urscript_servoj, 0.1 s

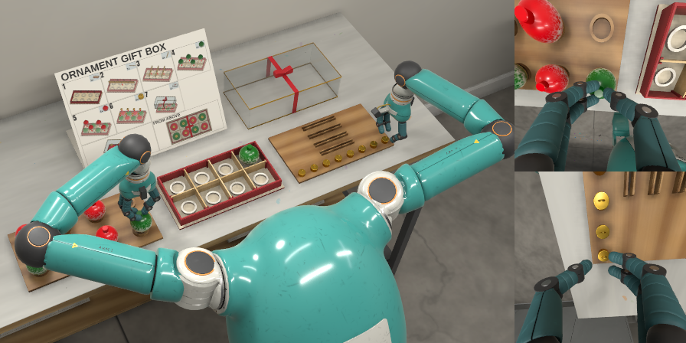R joints 129 124 -105 114 100 -83 15, 373 -502 50, 2 0 -100, 100 -1 2, 23, tips 0 -21 145, 12 20 146, -12 19 146. L joints 114 88 -69 129 -75 92 -23, 404 244 88, -1 4 -100, 0 -100 -4, 4, tips 0 12 146, 12 -9 147, -12 -9 147. Torso joints 360. Base. Camera -585 524 1543, 53 -33 -79, -47 -88 5
servoj([2.2566, 2.1635, -1.8288, 1.9915, 1.7419, -1.4501, 0.2701]) # right
rq_move(209) # right
set_thumb([0.000, -0.021, 0.145]) # right
set_index([0.012, 0.020, 0.146]) # right
set_middle([-0.012, 0.019, 0.146]) # right
servoj([1.9897, 1.5423, -1.2129, 2.2435, -1.3007, 1.6071, -0.3971]) # left
rq_move(247) # left
set_thumb([0.000, 0.012, 0.146]) # left
set_index([0.012, -0.009, 0.147]) # left
set_middle([-0.012, -0.009, 0.147]) # left
set_torso([0.360])
set_base([0.000, 0.000, 0.0000])

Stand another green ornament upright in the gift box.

servoj([2.2566, 2.1627, -1.8297, 1.9889, 1.7425, -1.4493, 0.2681]) # right
set_middle([-0.012, 0.020, 0.147]) # right
servoj([2.0572, 1.4606, -1.2017, 2.2147, -1.2561, 1.6501, -0.3255]) # left
rq_move(255) # left
set_thumb([0.000, 0.002, 0.142]) # left
set_index([0.012, -0.001, 0.143]) # left
set_middle([-0.012, 0.000, 0.143]) # left
set_base([0.000, 0.000, 0.0001])
